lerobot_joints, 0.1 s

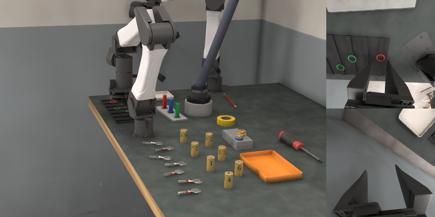R joints 12 -2 104 71 90 14, 301 -236 976, 10 3 -99, 3 100 3, 75. L joints 35 -24 144 61 90 72, 151 186 883, 0 0 -100, -60 80 0, 34. Camera -741 1737 1481, 43 -85 -31, -89 -46 2
{"right_j1.pos": 12.1, "right_j2.pos": -1.6, "right_j3.pos": 104.5, "right_j4.pos": 70.9, "right_j5.pos": 89.5, "right_j6.pos": 14.0, "right_grip.pos": 100, "left_j1.pos": 34.9, "left_j2.pos": -24.4, "left_j3.pos": 143.8, "left_j4.pos": 60.7, "left_j5.pos": 90.1, "left_j6.pos": 71.9, "left_grip.pos": 46}

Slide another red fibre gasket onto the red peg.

{"right_j1.pos": 12.1, "right_j2.pos": -1.6, "right_j3.pos": 104.5, "right_j4.pos": 70.9, "right_j5.pos": 89.5, "right_j6.pos": 14.0, "right_grip.pos": 100, "left_j1.pos": 35.2, "left_j2.pos": -23.4, "left_j3.pos": 145.3, "left_j4.pos": 58.2, "left_j5.pos": 90.0, "left_j6.pos": 72.0, "left_grip.pos": 42}
